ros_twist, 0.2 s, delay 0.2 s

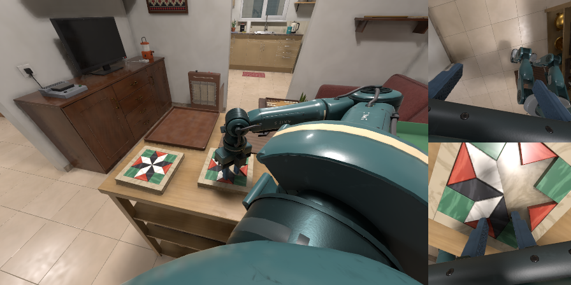R 260 -369 37, 0 1 -100, -31 -95 -1, 37. L 262 402 379, 0 0 -100, 0 -100 0, 110. Base. Head -50 40. Camera 84 -65 468, 49 -59 -64, -77 -64 0

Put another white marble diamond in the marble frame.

right_twist: {linear: {x: -0.020, y: -0.071, z: 0.062}, angular: {x: -0.03, y: -0.03, z: 0.04}}
right_gripper: {position: 0.043}
left_twist: {linear: {x: 0.000, y: 0.000, z: 0.000}, angular: {x: 0.00, y: 0.00, z: 0.00}}
left_gripper: {position: 0.110}
cmd_vel: {linear: {x: 0.000, y: 0.000}, angular: {z: 0.00}}
head: {pan: 0.00, tilt: 0.00}
